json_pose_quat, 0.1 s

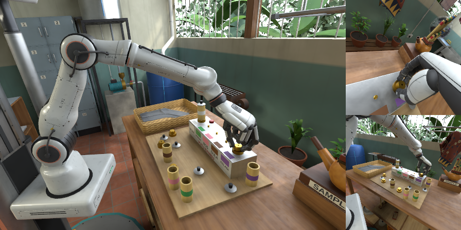R 746 57 135, 1 2 -100, 88 -48 0, 22, tips 21 44 177, 35 86 179, 9 88 178, -14 60 80, -31 59 72. Base. Camera 518 -566 568, -3 91 -42, 100 0 -7
{"arm": {"position": [0.746, 0.057, 0.135], "rotation": [0.006, -0.861, -0.509, -0.008], "gripper": 0.022, "thumb": [0.021, 0.044, 0.177], "index": [0.035, 0.086, 0.179], "middle": [0.009, 0.088, 0.178], "ring": [-0.014, 0.060, 0.080], "little": [-0.031, 0.059, 0.072]}, "base": [0.000, 0.000, 0.000]}

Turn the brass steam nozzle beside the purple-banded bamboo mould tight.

{"arm": {"position": [0.746, 0.056, 0.136], "rotation": [0.002, -0.935, -0.354, -0.004], "gripper": 0.007, "thumb": [0.023, 0.060, 0.172], "index": [0.033, 0.077, 0.176], "middle": [0.009, 0.082, 0.175], "ring": [-0.015, 0.060, 0.080], "little": [-0.030, 0.059, 0.072]}}
